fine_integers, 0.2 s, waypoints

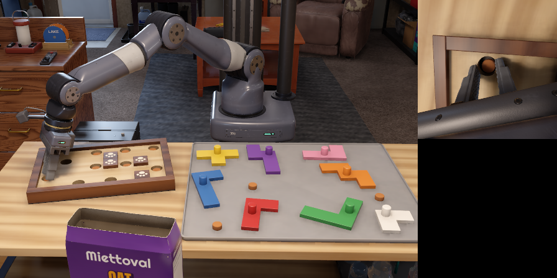R 575 -507 899, 17 -26 -95, -85 -53 0, 26. Base. Camera 1685 -47 1548, -90 -4 -44, -4 100 -1
57456,-50653,89935,25863,-14436,4186,2627,0,0,0

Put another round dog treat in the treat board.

57456,-50653,90535,25864,-14433,4204,2627,-14,39,3
